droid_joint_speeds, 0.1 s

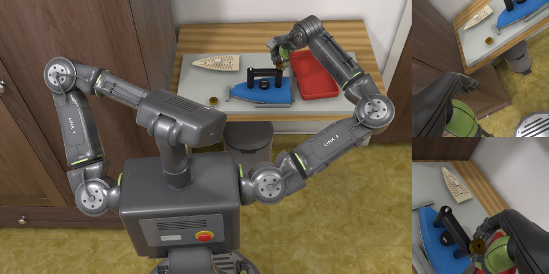R joints 136 65 -113 96 103 -70 12, 498 -327 162, 0 1 -100, 95 32 0, 21, tips 15 29 124, 24 64 125, 6 65 125, -10 42 57, -22 41 52. L joints 131 13 -77 130 108 -95 119, 230 -7 132, -12 0 -99, -99 0 12, 96, tips 15 12 123, 21 -106 124, 4 -106 125, -13 -107 122, -28 -104 102. Torso joints 248. Base. Camera -554 -101 1074, 64 3 -77, -4 -100 -7

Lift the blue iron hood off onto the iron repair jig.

[-0.01, -0.19, 0.10, -0.27, 0.10, -0.11, -0.07, 0.94, 0.000, 0.000, 0.000, 0.000, 0.000, 0.000, 0.000, 0.000, 0.000, 0.000, 0.000, 0.000, 0.000, 0.000, 0.000, 0.00, 0.00, 0.00, 0.00, 0.00, 0.00, 0.00, 0.00, 0.000, 0.000, 0.000, 0.000, 0.000, 0.000, 0.000, 0.000, 0.000, 0.000, 0.000, 0.000, 0.000, 0.000, 0.000, 0.000, 0.000, 0.000, 0.00]
